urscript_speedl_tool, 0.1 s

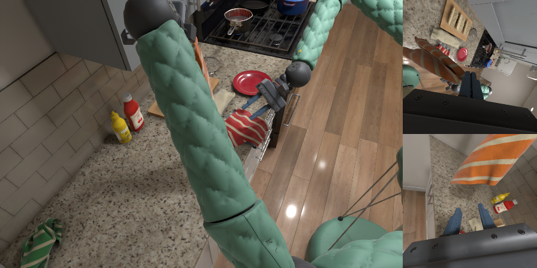R 116 683 665, -82 48 -33, -58 -72 39, 38. L -65 335 580, 17 65 74, 14 -76 63, 2. Base. Camera 1366, -6 76 64, 100 8 0

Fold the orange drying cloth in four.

speedl(in_tool([0.016, -0.037, 0.007, -0.26, 0.00, -0.64]), a=5) # right
rq_move(167) # right
speedl(in_tool([0.003, 0.007, -0.014, 0.00, 0.00, 0.00]), a=5) # left
rq_move(254) # left
set_base([0.000, 0.000, 0.00])
